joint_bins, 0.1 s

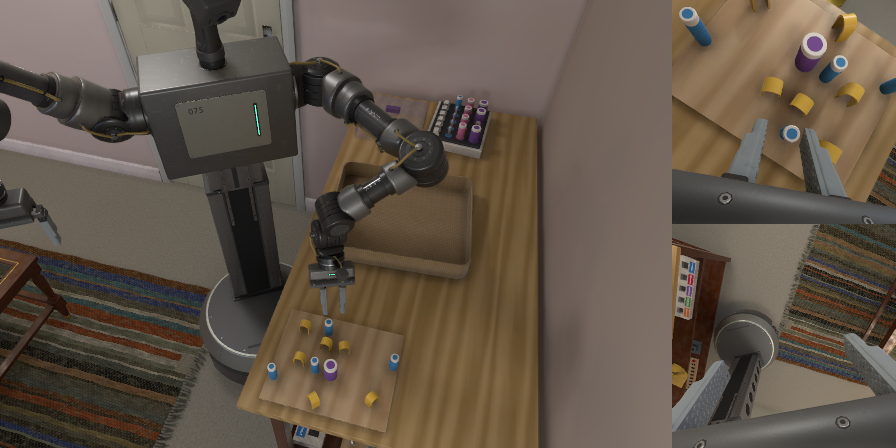R joints -17 139 28 108 -75 44 134, 432 -427 471, 0 0 -100, 0 -100 0, 110. L joints 92 26 -118 118 -58 -40 -14, 526 162 117, 49 -9 -87, -18 -98 0, 33. Torso joints 856. Base. Camera 1154 -27 1194, -63 19 -75, 29 96 1

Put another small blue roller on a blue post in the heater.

128 128 128 128 128 128 128 255 125 127 128 125 131 127 124 76 128 128 128 128
